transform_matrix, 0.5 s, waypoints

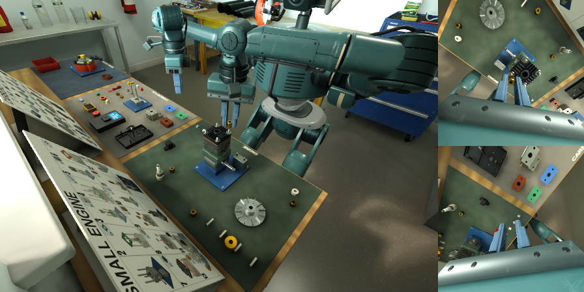R 372 -233 186, 0 0 -100, -73 -69 0, 20. L 416 30 197, 1 0 -100, 46 -89 0, 15. Base. Camera 791 318 528, -56 -49 -67, -67 74 2
right matrix: 0.686 -0.728 -0.004 0.372 -0.728 -0.686 0.004 -0.233 -0.005 0.000 -1.000 0.186; gripper: 0.020
left matrix: 0.889 0.458 0.005 0.416 0.458 -0.889 0.002 0.030 0.005 0.001 -1.000 0.197; gripper: 0.015
base: 0.000 0.000 0.000

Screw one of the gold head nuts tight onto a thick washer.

left matrix: 0.888 0.459 -0.004 0.417 0.459 -0.888 -0.002 0.030 -0.005 -0.001 -1.000 0.188; gripper: 0.009
